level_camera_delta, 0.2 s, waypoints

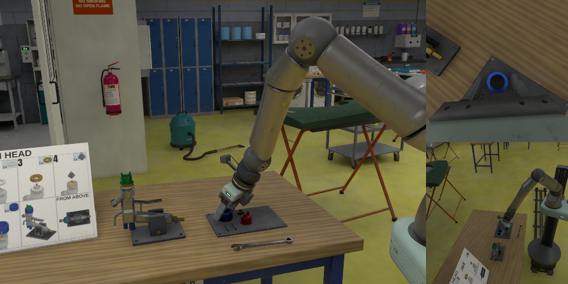R 24 505 1051, -41 86 31, 61 0 79, 62. Base. Camera 1383, -1 26 97, 100 2 0

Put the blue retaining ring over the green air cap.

R500500500500500500473 B500500500
